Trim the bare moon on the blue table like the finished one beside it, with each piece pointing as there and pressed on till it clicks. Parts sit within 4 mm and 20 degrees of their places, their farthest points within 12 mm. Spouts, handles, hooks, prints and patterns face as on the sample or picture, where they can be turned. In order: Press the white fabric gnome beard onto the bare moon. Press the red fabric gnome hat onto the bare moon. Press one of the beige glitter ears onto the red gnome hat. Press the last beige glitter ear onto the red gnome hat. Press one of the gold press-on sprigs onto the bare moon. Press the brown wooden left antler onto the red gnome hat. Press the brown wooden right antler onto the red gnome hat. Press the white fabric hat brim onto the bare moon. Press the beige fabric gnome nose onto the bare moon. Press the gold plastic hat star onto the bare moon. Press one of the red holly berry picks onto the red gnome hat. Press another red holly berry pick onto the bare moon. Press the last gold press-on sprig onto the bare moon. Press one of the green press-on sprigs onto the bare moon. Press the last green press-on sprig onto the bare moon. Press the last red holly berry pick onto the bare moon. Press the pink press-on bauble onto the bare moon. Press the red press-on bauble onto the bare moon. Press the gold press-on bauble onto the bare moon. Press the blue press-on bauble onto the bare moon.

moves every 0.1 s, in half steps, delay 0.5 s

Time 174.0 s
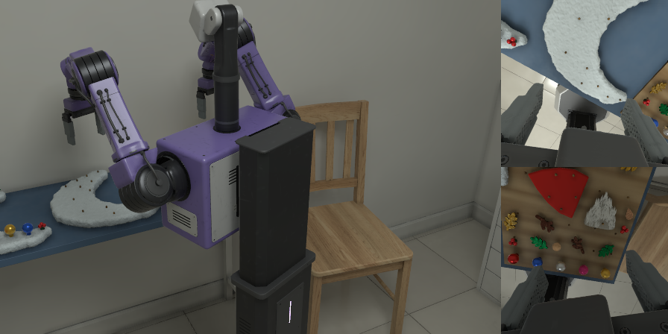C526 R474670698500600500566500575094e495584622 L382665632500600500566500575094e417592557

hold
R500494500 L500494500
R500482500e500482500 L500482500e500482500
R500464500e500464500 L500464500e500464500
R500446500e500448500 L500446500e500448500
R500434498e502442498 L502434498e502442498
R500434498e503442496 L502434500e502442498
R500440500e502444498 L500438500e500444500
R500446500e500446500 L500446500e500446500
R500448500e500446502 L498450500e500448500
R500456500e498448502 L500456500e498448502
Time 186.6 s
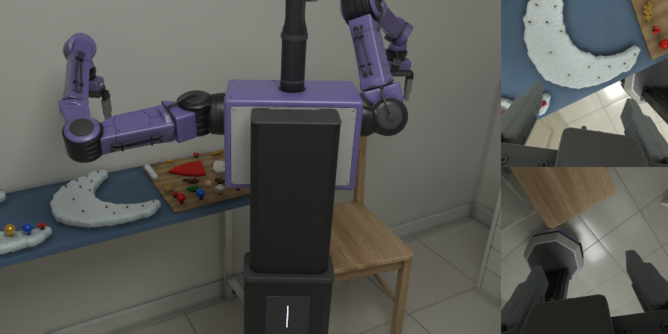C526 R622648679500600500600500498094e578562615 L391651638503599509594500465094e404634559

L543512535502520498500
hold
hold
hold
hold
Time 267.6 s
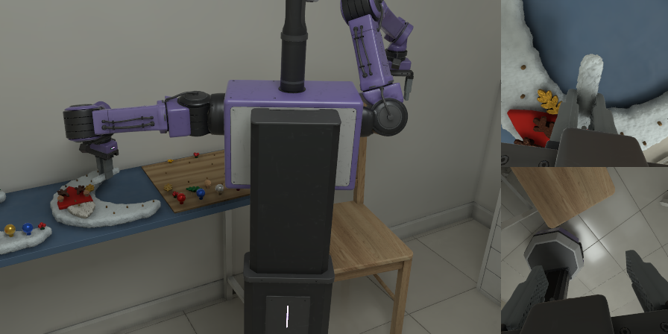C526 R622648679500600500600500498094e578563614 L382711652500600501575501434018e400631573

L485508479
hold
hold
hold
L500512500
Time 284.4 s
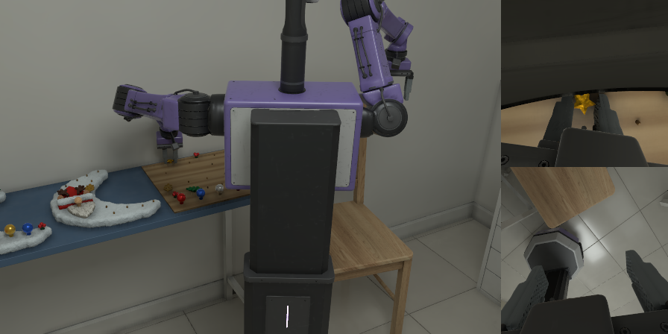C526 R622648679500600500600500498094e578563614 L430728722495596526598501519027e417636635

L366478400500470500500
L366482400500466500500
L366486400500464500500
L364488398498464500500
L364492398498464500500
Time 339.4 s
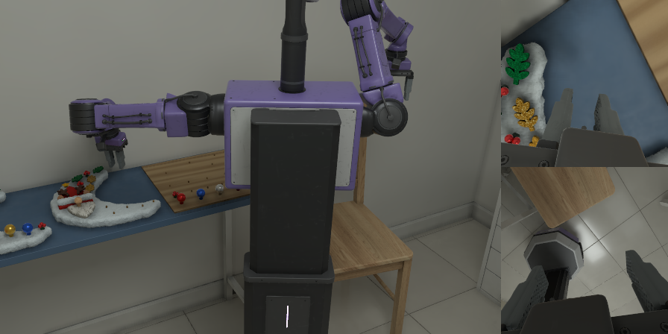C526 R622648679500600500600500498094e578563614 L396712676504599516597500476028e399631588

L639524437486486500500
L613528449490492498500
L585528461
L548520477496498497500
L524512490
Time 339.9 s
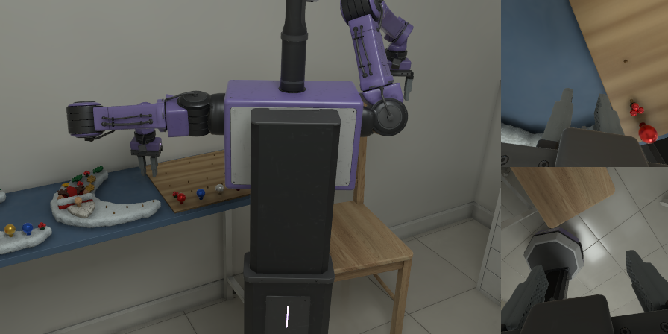C526 R622648679500600500600500498094e578563614 L427714662501600503600500491028e399631587

hold
hold
hold
L500514500502498502500
L500528500504498503500
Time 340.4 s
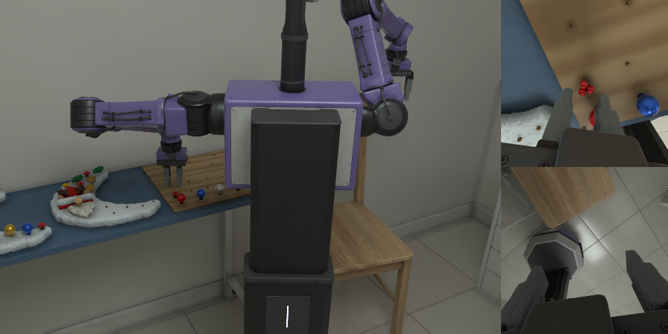C526 R622648679500600500600500498094e578563614 L443718655501600499600499495028e399631592

L500540500
L500544500
L500536500
L500526500
L500514500
hold
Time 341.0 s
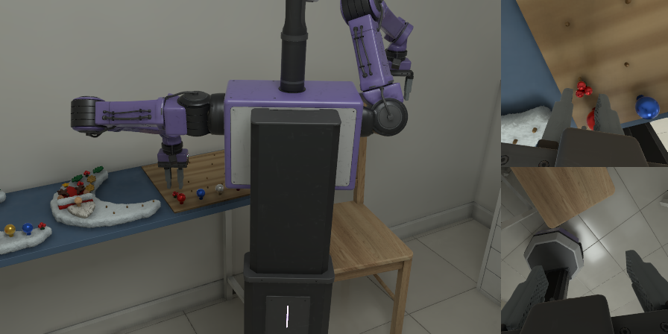C526 R622648679500600500600500498094e578563614 L444721655500600499600500496028e399631594

hold
hold
L500500500500500500472
hold
hold
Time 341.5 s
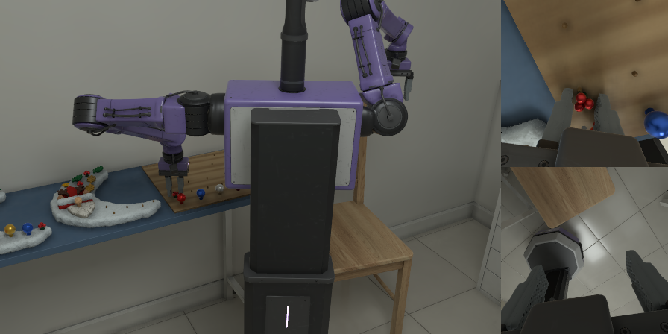C526 R622648679500600500600500498094e578563614 L444727655500600500600500496028e399631597

hold
hold
hold
L500480500
L497462495
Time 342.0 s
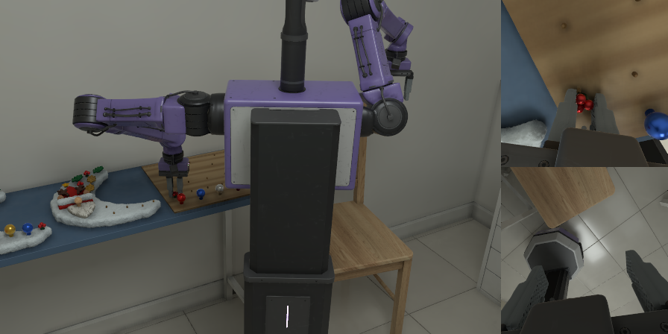C526 R622648679500600500600500498094e578563614 L444728655500600500600500496020e399631597

L479444477
L457440451
L437448425500502502500
L428462414
L435480421e525502378
L449492439
L469500465
hold
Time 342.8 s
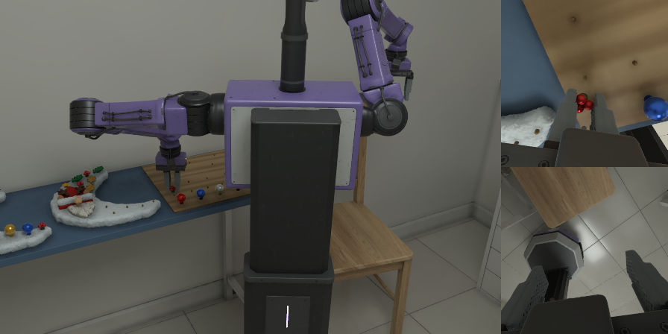C526 R622649679500600500600500498094e578563614 L440719651500600500600500496020e399632581

hold
hold
hold
L500512498500504500500
L500524498500506498500
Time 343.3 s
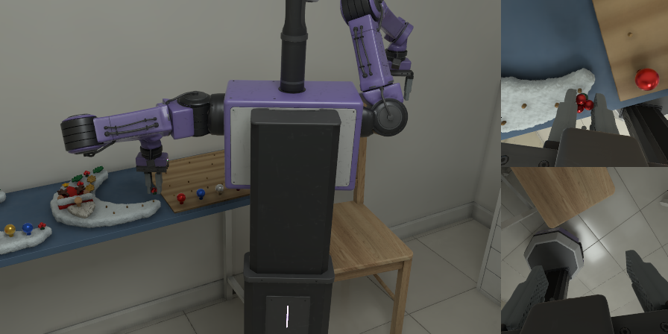C526 R622648679500600500600500498094e578563614 L428715638500600500600500495020e403632563

L500532498
L500530500
L500524500500502500500
L500518498
L500510500
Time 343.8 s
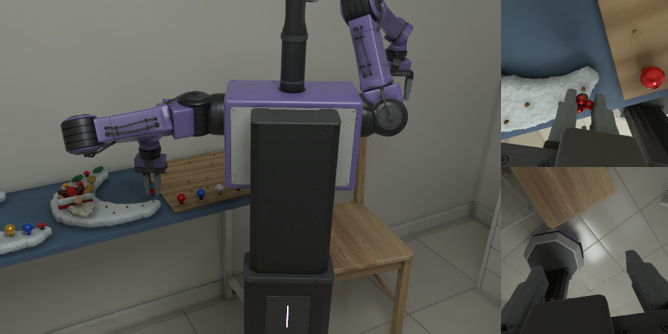C526 R622648679500600500600500498094e578563614 L428717637500600500600500494020e403632563

hold
L500502500
hold
hold
L500512500
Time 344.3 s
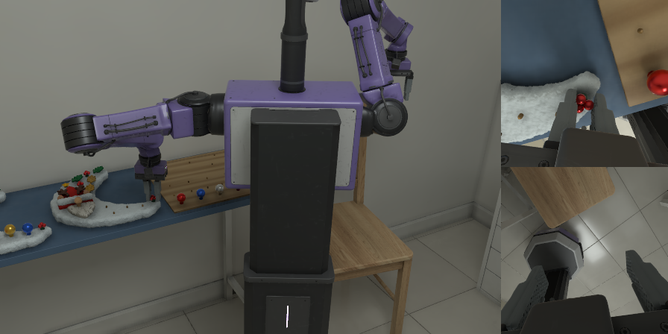C526 R622648679500600500600500498094e578563614 L428722637500600500600500492020e402632565

L500520500
hold
L500520500
hold
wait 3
L500508498
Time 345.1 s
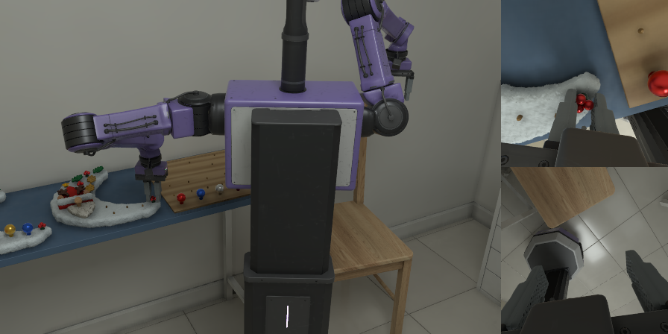C526 R622648678500600500600500498094e578563614 L428722637499600501600501492020e402632566

L500502498
hold
L500500500498500498510
L500500500498500498509
L500500500
hold
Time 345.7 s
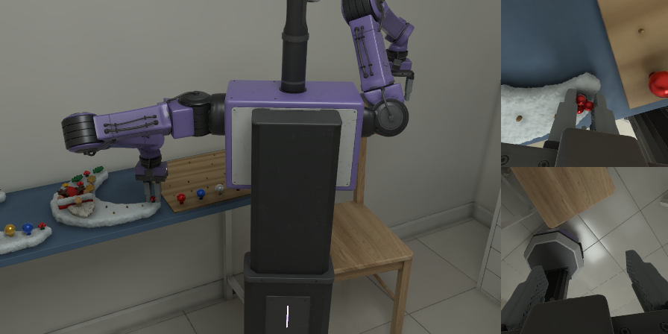C526 R622649679500600500600500498094e578563614 L428722637499600500600501492020e402632566

L500496500
L500476500
L508452503
L545440521
L591444542500504500500
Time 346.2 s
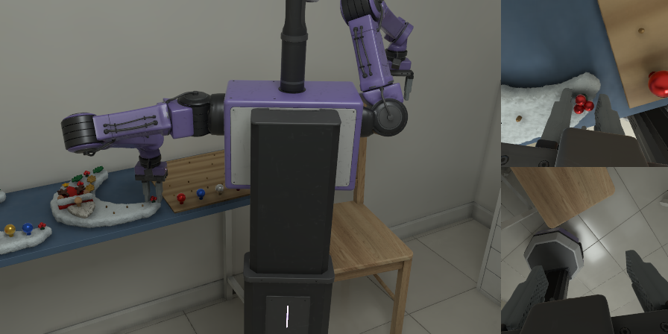C526 R622648679500600500600500498094e578563614 L428723637500600499600500492029e402632566

L630460561500506500500
L649476570500508500512
L655490573500510500500
L657498571500510500500
L659504571500510498500
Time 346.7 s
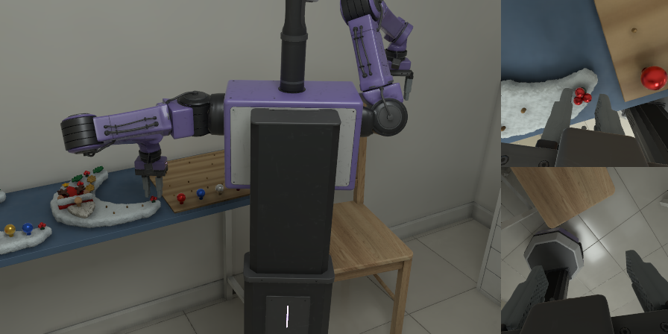C526 R622648679500600500600500498094e578563614 L431715639501600500600499492029e401632568

L659508571500510498500
L657514573500510498500
Re502498500 L649520570500508498500e606500662
L625526558e595514620
L593528541e575518580
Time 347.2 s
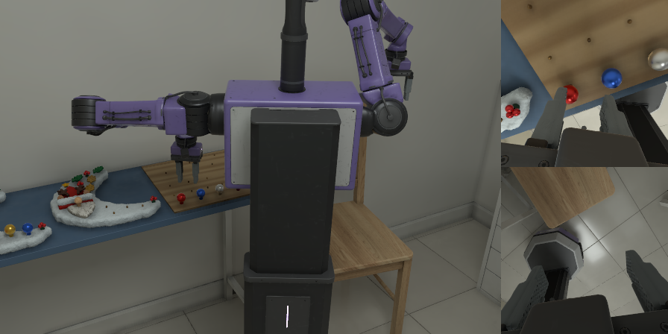C526 R622648679500600500600500498094e578563614 L462711653500600499599500486041e402629608

L553522522
hold
hold
L500502502
hold
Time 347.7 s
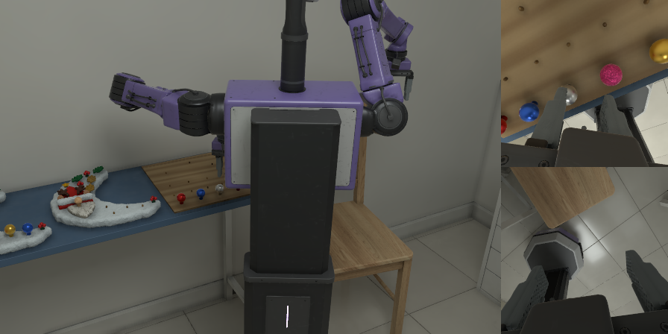C526 R622649679500600500600500498094e578563614 L492715666500600499598500480041e421629640

hold
L498514502502502500500
L498528502
L496542501
L498544502
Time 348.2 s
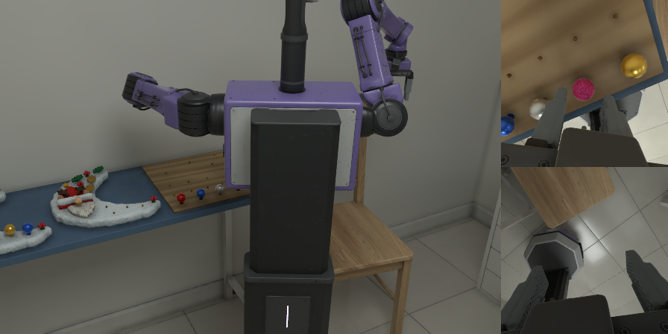C526 R622648679500600500600500498094e578563614 L497717668501600499598499480041e424629642

L498538500
L500526500
L500514498
hold
hold
